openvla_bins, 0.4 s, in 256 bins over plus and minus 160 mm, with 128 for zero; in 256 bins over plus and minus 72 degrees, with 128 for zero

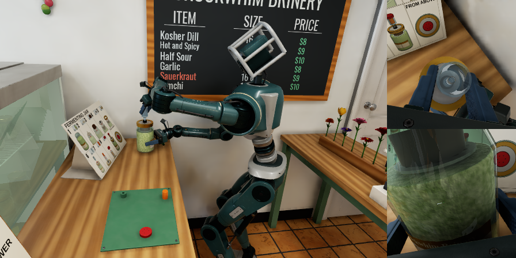R -283 66 1453, -89 25 -38, -45 -33 83, 100. L -270 -99 1392, -50 61 61, 61 -26 75, 35. Base. Camera 1454, 5 -93 -36

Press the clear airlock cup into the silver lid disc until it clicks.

128 128 128 128 128 128 208 128 132 130 128 128 128 0 128 128 128
